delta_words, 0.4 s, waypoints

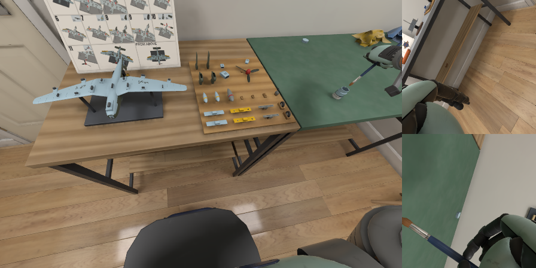R 602 260 441, 73 54 43, -50 0 86, 0, tips 15 29 91, 16 44 92, 5 37 56. L -550 409 -162, 4 98 -21, 100 -4 3, 81, tips 13 10 103, 18 -89 104, 3 -90 105. Base. Camera 1223, 4 87 49, 100 -5 0

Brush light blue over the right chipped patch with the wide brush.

R left 2 open 1t500504498i500497498m500500500 L right 0 tipaway 0 B500500500
